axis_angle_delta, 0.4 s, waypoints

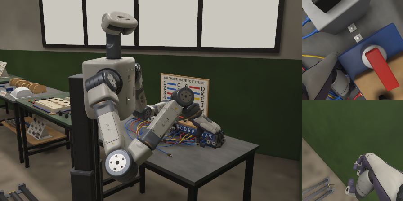R 500 -256 317, 0 0 -100, 100 0 0, 16, tips 17 25 106, 17 69 108, 6 44 74, -10 41 66, -22 40 60. L 289 698 34, 70 -36 -62, 53 -33 78, 0, tips 18 -37 103, 18 -58 109, 7 -45 63, -10 -43 56, -22 -41 51. Base. Camera 479 -1259 728, -19 96 -22, 98 20 0

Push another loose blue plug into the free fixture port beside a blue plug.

right position: -0.1 -0.1 0.0; rotation: 0.74 -0.06 -0.67 0.3; gripper: 1.6; thumb: 0.0 -0.2 0.0; index: 0.0 0.1 0.0; middle: 0.0 0.0 -0.1; ring: 0.0 0.0 -0.1; little: 0.0 0.0 0.0
left position: 0.1 0.6 -0.2; rotation: 0.45 0.89 0.11 9.0; thumb: 0.4 -2.1 -1.1; index: 0.7 2.5 -2.2; middle: 0.0 0.0 0.0; ring: 0.1 0.1 0.0; little: 0.1 0.1 0.1
base: 0.0 0.0 0.0
